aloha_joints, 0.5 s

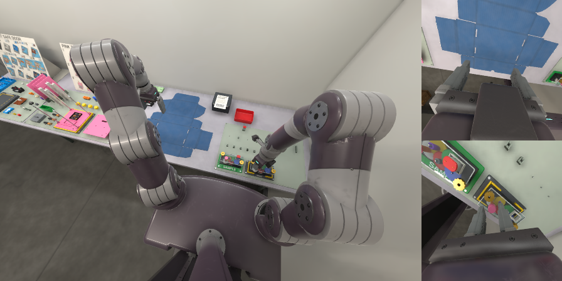R joints -8 4 41 122 0 13 138, 299 -154 80, -2 0 -100, 77 -64 -1, 29. L joints 33 29 2 97 0 53 -33, 417 417 212, 0 0 -100, 0 -100 0, 94. Torso joints 696. Base. Camera 7 17 751, 48 12 -87, 24 -97 0
[0.569, 0.502, 0.029, 1.694, 0.001, 0.919, -0.570, 1.00, -0.143, 0.078, 0.713, 2.129, 0.000, 0.236, 2.409, 0.31, 0.696, 0.000, 0.000, 0.000]

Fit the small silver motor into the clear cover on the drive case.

[0.569, 0.502, 0.029, 1.693, 0.000, 0.919, -0.569, 1.00, -0.187, 0.221, 0.606, 1.907, 0.004, 0.414, 2.257, 0.31, 0.696, 0.000, 0.000, 0.001]
